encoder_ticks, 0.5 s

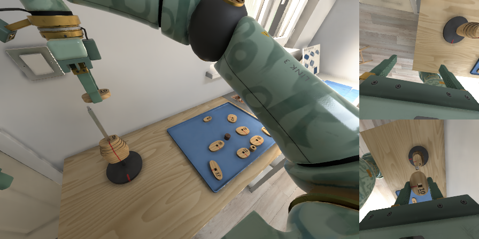R joints 130 -1 -90 58 -113 129 -79, 538 23 363, 0 0 -100, 100 8 0, 42. L joints 139 59 -101 122 156 -120 103, 414 255 298, 0 0 -100, 0 -100 0, 110. Torso joints 219. Base. Head -28 42. Camera 194 -40 518, 66 -35 -67, -47 -88 0
3530,2041,1020,2713,764,3519,1144,42,3631,2721,896,3432,3827,683,3223,110,219,0,0,2048,1729,2525

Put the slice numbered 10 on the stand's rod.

3479,1992,1045,2699,729,3492,1191,41,3627,2722,896,3433,3823,685,3221,110,220,0,0,2048,1729,2525
